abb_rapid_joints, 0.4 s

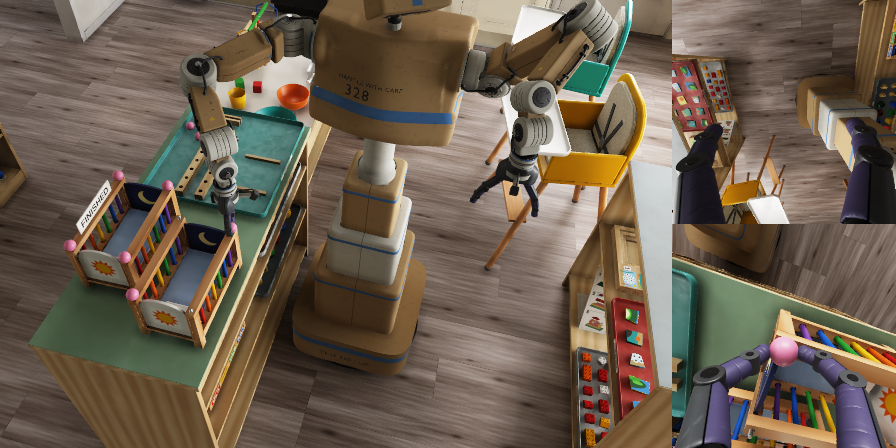R joints 90 39 -108 84 -71 1 118, 422 -328 189, 0 0 -100, 95 32 0, 25, tips 0 -21 145, 0 20 146. L joints -18 147 15 120 -47 37 -118, 324 374 413, 0 0 -100, 0 -100 0, 126, tips 0 75 146, 0 -74 147. Torso joints 656. Base. Camera 1366 210 1439, -63 -16 -76, -28 96 4
T_ROB_R: MoveAbsJ [89.6,38.7,-108.1,84.5,-71.4,1.1,117.7], vmax, fine, tool0;
T_ROB_R: g_MoveTo 24.6;
T_ROB_R: Set_thumb [0.0,-21.0,145.2];
T_ROB_R: Set_index [0.0,20.2,146.3];
T_ROB_L: MoveAbsJ [-17.7,146.5,14.5,120.3,-47.0,36.9,-117.6], vmax, fine, tool0;
T_ROB_L: g_MoveTo 126.1;
T_ROB_L: Set_thumb [0.0,74.5,146.0];
T_ROB_L: Set_index [0.0,-74.1,146.5];
Set_torso [656.2];
Set_base [0.0,0.0,0.0];

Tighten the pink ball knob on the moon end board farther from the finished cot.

T_ROB_R: MoveAbsJ [86.8,39.1,-103.0,83.5,-74.7,-1.0,150.8], vmax, fine, tool0;
T_ROB_R: g_MoveTo 11.7;
T_ROB_R: Set_thumb [0.0,-21.8,145.2];
T_ROB_R: Set_index [0.0,21.4,146.4];
T_ROB_L: MoveAbsJ [-17.7,146.6,14.5,120.2,-47.1,37.1,-117.7], vmax, fine, tool0;
